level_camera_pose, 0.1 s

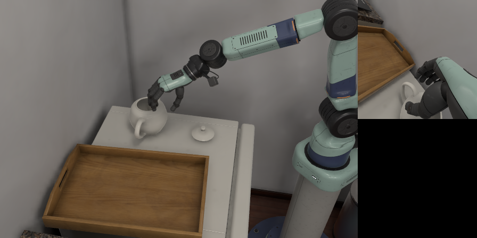R -48 794 991, -29 95 -8, -91 -30 -28, 52, tips 15 14 124, 21 81 125, 4 80 125, -12 81 122, -27 83 109. Camera 975, 0 65 76, 100 0 0
R488699498471595492409470472052t500500500i500500500m500500500r500500500l500500500

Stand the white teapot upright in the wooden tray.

R477702508465593492409464477052
